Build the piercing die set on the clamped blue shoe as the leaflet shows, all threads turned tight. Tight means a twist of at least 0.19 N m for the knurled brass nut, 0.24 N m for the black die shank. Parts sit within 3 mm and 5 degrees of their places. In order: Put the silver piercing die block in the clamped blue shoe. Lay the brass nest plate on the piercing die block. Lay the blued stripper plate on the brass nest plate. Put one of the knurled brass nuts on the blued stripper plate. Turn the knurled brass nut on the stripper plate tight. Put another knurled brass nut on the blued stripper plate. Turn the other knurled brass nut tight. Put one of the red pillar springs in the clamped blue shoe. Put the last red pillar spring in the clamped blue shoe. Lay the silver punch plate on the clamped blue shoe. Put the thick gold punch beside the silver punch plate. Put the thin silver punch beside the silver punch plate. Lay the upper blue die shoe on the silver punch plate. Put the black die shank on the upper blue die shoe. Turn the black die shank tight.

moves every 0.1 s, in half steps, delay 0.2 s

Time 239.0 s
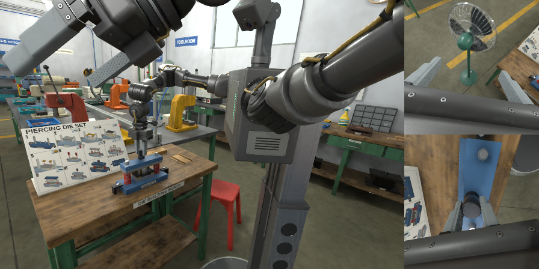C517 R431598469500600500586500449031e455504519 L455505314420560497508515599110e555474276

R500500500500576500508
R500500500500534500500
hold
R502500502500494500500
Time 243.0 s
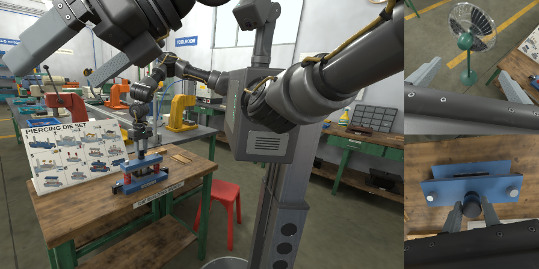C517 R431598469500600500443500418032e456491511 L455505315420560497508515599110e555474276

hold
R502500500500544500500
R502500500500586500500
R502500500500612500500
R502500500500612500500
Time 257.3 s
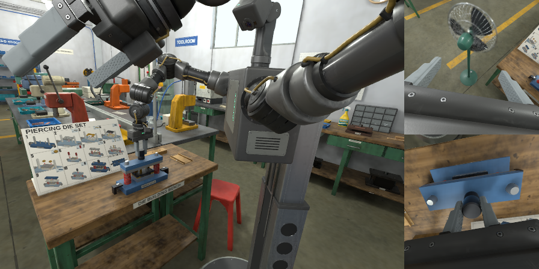C517 R431599469500600500430500429032e455493512 L455505314420560497508515599110e555474276

R500500500500618500500
R500500500500616500500
R500500500500616500500
R500500500500616500500
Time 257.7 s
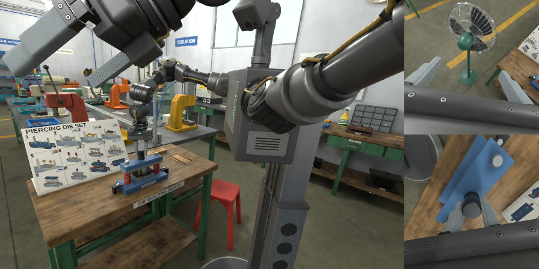C517 R431599468500600500400500509032e455498516 L455505314420560497508515599110e555474276

R500500500502616500500
R500500500502616500500e498518504
R500500500502618500500
R500500500502616500500
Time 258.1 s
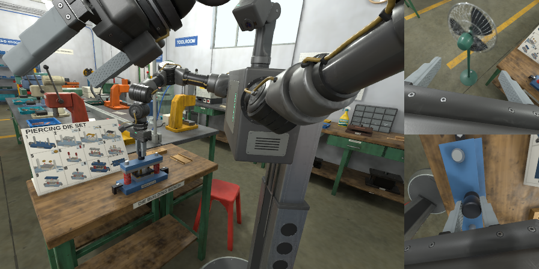C517 R431599468500600500429500570032e455502517 L455505315420560497508515599110e555474276

R500500500502618500500
R502500500502616500500e500502502
R502500500500618500500e500492496
R502500500500616500500
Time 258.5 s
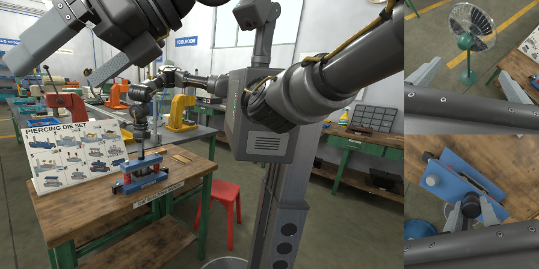C517 R431599469500600500510500600032e455506519 L455505315420560497508515599110e555474276

R502500500500618500500e500496498
R500500500500614500500
R502500500500592500500e498502494
R500500500500572500500
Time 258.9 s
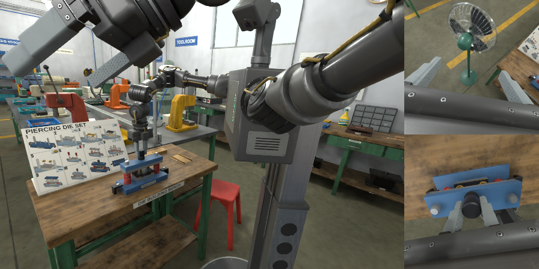C517 R431599469500600500571500570032e455505519 L455505315420560497508515599110e555474276

R500500500500558498500e500496500
R500500500500556498500e500490494
R502500500500554500500
R500500500500554500500
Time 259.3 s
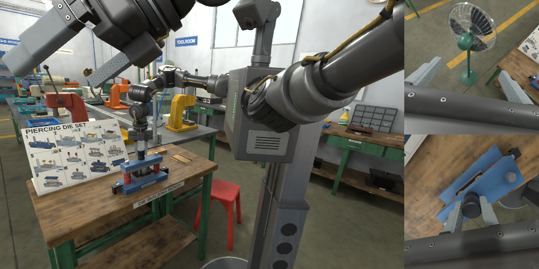C517 R431599469500600500596500528032e455506519 L455505314420560497508515599110e555473276

R500500500500554500500
R500500500500556500500
R500500500500554500500e500502502
R500498500500554500500e500490496
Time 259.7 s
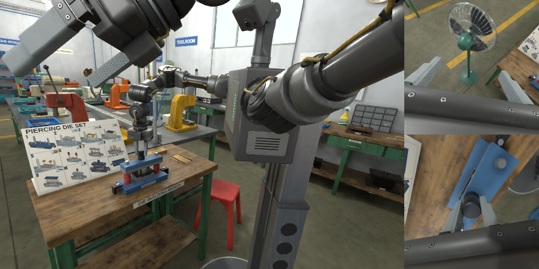C517 R431599469500600500599500487032e455506519 L455505315420560497508515599110e555474276

R500498500500554500500e500484494
R500498500500556500500
R500498500500556500500
R500498500500554500500
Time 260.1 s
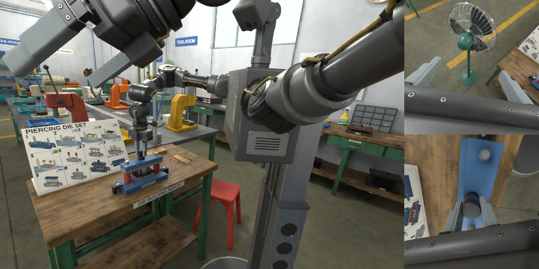C517 R431599469500600500588500452032e455505518 L455505314420560497508515599110e555474276

R500498500500554500500
R500498500500554500500e500492498
R500498500500556500500e500482494
R500500500500498500500e500502500
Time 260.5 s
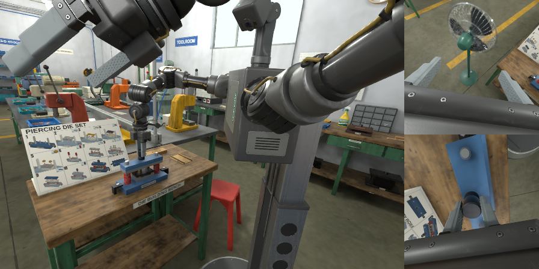C517 R431599469500600500568500427032e455507519 L455505315420560497508515599110e555474276

hold
hold
hold
hold
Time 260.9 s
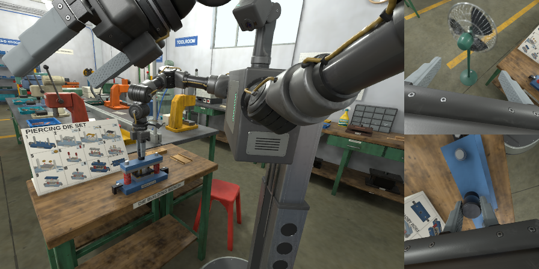C517 R431599469500600500565500424032e455507519 L455505314420560497508515599110e555474276

R500500500500508500500e500490498
R500500500500516500500e500482494
R500500500500522500500
R500500500500522500500
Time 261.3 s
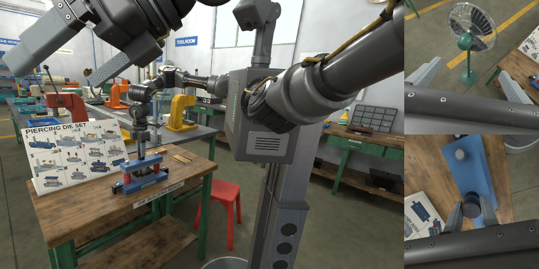C517 R431599469500600500563500422032e455506519 L455505314420560497508515599110e555474276

R500500500500516500500
hold
hold
R502500500500502500510
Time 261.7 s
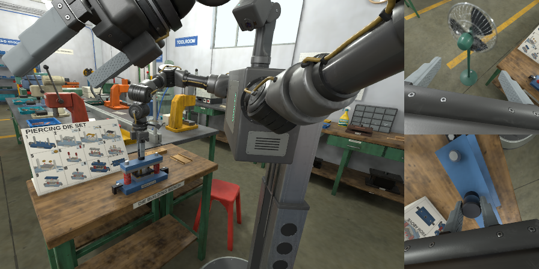C517 R431599468500600500555500416031e455505518 L455505314420560497508515599110e555474276

R502500500500502500508
hold
hold
hold
hold
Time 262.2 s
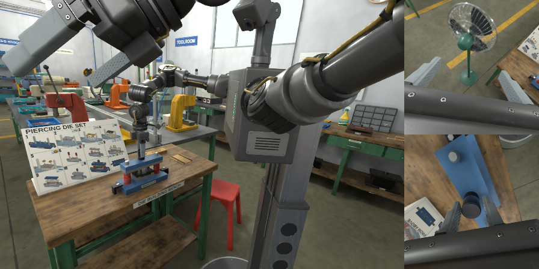C517 R431599468500600500554500416039e455505518 L455505314420560497508515599110e555474276

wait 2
R500490500
R500480500
R500462500
R502448502e508458502
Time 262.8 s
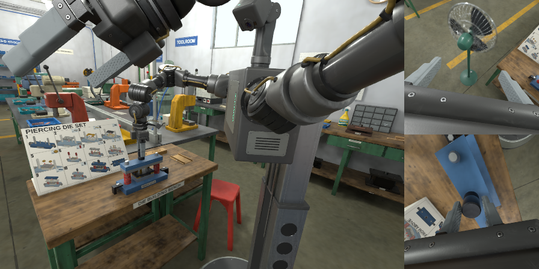C517 R431598468500600500554500416039e455504518 L455505314420560497508515599110e555474276

R512432502e514432502
R528426506e520428510
R554430510e526436524
R574444514
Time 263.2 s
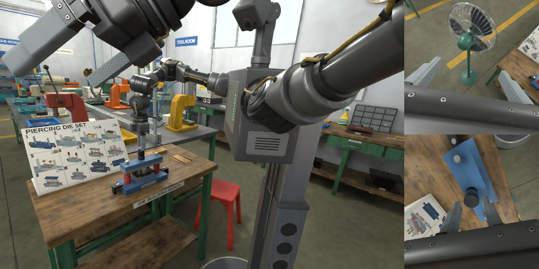C517 R433588469500600500554500416039e457497519 L455505314420560497508515599110e555474276

R576462514
R566478512
R546490510
R530496506
